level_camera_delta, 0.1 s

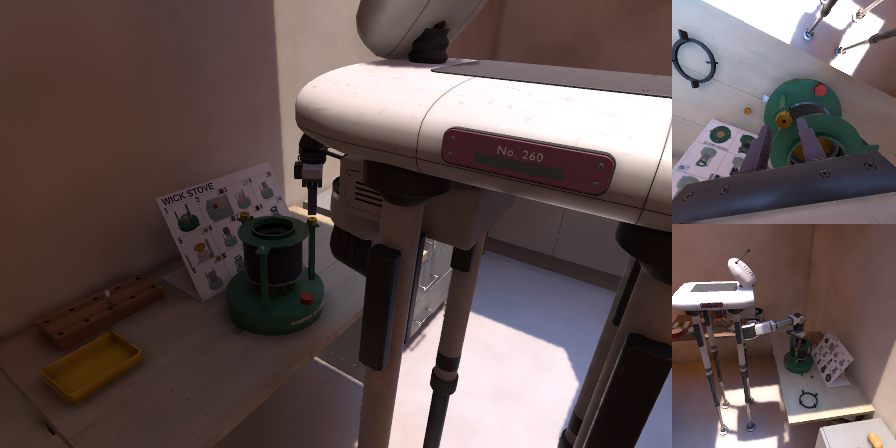R -45 449 1024, 0 100 1, 1 1 -100, 36. Base. Camera 725, 1 44 90, 100 -3 0

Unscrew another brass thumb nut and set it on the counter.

R499511501 B500500500
